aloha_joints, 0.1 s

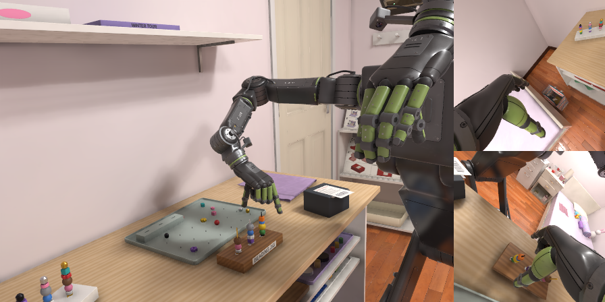R joints 100 66 -123 103 -51 64 84, 358 -275 119, 0 0 -100, -40 92 0, 71, tips 15 -12 123, 15 105 124, 6 43 74, -10 40 66, -21 39 59. L joints 80 41 -40 105 60 -110 43, 509 228 403, 0 0 -100, -100 0 0, 96, tips 15 12 123, 21 -106 124, 4 -106 125, -13 -107 122, -28 -104 102. Torso joints 443. Base. Camera 934 502 511, -51 -83 -22, -84 53 -7
[1.405, 0.724, -0.702, 1.830, 1.046, -1.925, 0.748, 1.00, 0.015, 0.012, 0.123, 0.021, -0.106, 0.124, 0.004, -0.106, 0.125, -0.013, -0.107, 0.122, -0.028, -0.104, 0.102, 1.739, 1.156, -2.138, 1.792, -0.885, 1.122, 1.470, 0.74, 0.015, -0.012, 0.123, 0.015, 0.105, 0.124, 0.006, 0.043, 0.074, -0.010, 0.040, 0.066, -0.021, 0.039, 0.059, 0.443, 0.000, 0.000, 0.000]

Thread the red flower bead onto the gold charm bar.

[1.405, 0.724, -0.702, 1.831, 1.046, -1.925, 0.748, 1.00, 0.015, 0.012, 0.123, 0.021, -0.106, 0.124, 0.004, -0.106, 0.125, -0.013, -0.107, 0.122, -0.028, -0.104, 0.102, 1.738, 1.159, -2.136, 1.794, -0.886, 1.121, 1.458, 0.73, 0.015, -0.010, 0.124, 0.015, 0.104, 0.124, 0.006, 0.043, 0.074, -0.010, 0.040, 0.066, -0.021, 0.039, 0.059, 0.443, 0.000, 0.000, 0.000]
